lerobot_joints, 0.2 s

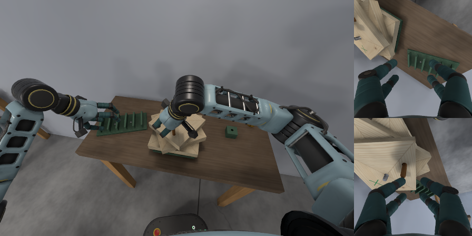R joints 68 30 -68 121 60 -91 -48, 431 -2 202, 32 27 -91, -65 76 -1, 28, tips 18 -22 131, 19 22 131, -19 22 131, -19 -22 131. L joints 28 47 -14 118 68 -94 -43, 486 219 199, 32 -37 -87, -9 91 -41, 61, tips 19 39 131, 19 -39 131, -19 -39 131, -19 39 131. Torso joints 708. Base. Head -6 50. Camera 130 -7 604, 64 -7 -77, -11 -99 0
{"right_j1.pos": 67.5, "right_j2.pos": 29.5, "right_j3.pos": -67.6, "right_j4.pos": 120.7, "right_j5.pos": 60.4, "right_j6.pos": -90.9, "right_j7.pos": -48.1, "right_grip.pos": 25, "right_thumb_x.pos": 18.4, "right_thumb_y.pos": -22.0, "right_thumb_z.pos": 130.9, "right_index_x.pos": 18.6, "right_index_y.pos": 22.5, "right_index_z.pos": 131.5, "right_middle_x.pos": -18.6, "right_middle_y.pos": 21.9, "right_middle_z.pos": 131.1, "right_ring_x.pos": -18.6, "right_ring_y.pos": -21.9, "right_ring_z.pos": 131.1, "left_j1.pos": 27.8, "left_j2.pos": 46.9, "left_j3.pos": -14.4, "left_j4.pos": 117.7, "left_j5.pos": 68.0, "left_j6.pos": -94.0, "left_j7.pos": -43.3, "left_grip.pos": 55, "left_thumb_x.pos": 18.6, "left_thumb_y.pos": 38.8, "left_thumb_z.pos": 131.1, "left_index_x.pos": 18.6, "left_index_y.pos": -38.8, "left_index_z.pos": 131.2, "left_middle_x.pos": -18.6, "left_middle_y.pos": -38.8, "left_middle_z.pos": 131.4, "left_ring_x.pos": -18.6, "left_ring_y.pos": 39.1, "left_ring_z.pos": 131.3, "t1.pos": 708.3, "forward.pos": 0.0, "left.pos": 0.0, "turn_left.pos": 0.0, "pan.pos": -6.3, "tilt.pos": 49.9}

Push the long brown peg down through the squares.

{"right_j1.pos": 65.8, "right_j2.pos": 30.2, "right_j3.pos": -69.1, "right_j4.pos": 120.8, "right_j5.pos": 58.3, "right_j6.pos": -89.1, "right_j7.pos": -48.3, "right_grip.pos": 26, "right_thumb_x.pos": 18.5, "right_thumb_y.pos": -22.6, "right_thumb_z.pos": 131.1, "right_index_x.pos": 18.6, "right_index_y.pos": 22.9, "right_index_z.pos": 131.0, "right_middle_x.pos": -18.6, "right_middle_y.pos": 22.1, "right_middle_z.pos": 131.1, "right_ring_x.pos": -18.6, "right_ring_y.pos": -22.0, "right_ring_z.pos": 131.1, "left_j1.pos": 27.9, "left_j2.pos": 46.9, "left_j3.pos": -14.4, "left_j4.pos": 117.7, "left_j5.pos": 68.0, "left_j6.pos": -94.0, "left_j7.pos": -43.3, "left_grip.pos": 56, "left_thumb_x.pos": 18.6, "left_thumb_y.pos": 38.9, "left_thumb_z.pos": 131.2, "left_index_x.pos": 18.6, "left_index_y.pos": -39.5, "left_index_z.pos": 131.1, "left_middle_x.pos": -18.6, "left_middle_y.pos": -38.6, "left_middle_z.pos": 131.2, "left_ring_x.pos": -18.6, "left_ring_y.pos": 39.4, "left_ring_z.pos": 130.8, "t1.pos": 708.2, "forward.pos": 0.0, "left.pos": -0.1, "turn_left.pos": 0.0, "pan.pos": -6.3, "tilt.pos": 49.9}
